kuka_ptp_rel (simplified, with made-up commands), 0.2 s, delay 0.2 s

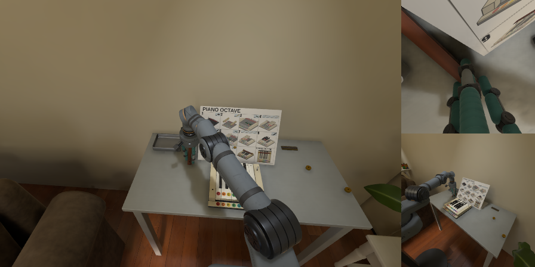R joints -8 -22 82 22 -26 89 -1, 679 284 25, 3 1 -100, 8 -100 -1, 32. Torso joints 738. Base. Camera 24 176 800, 74 6 -67, 8 -100 0

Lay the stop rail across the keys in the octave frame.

PTP_REL {A1 6.53, A2 -8.87, A3 -6.56, A4 5.79, A5 -0.19, A6 1.26, A7 -1.26}
GRIP(23.2)
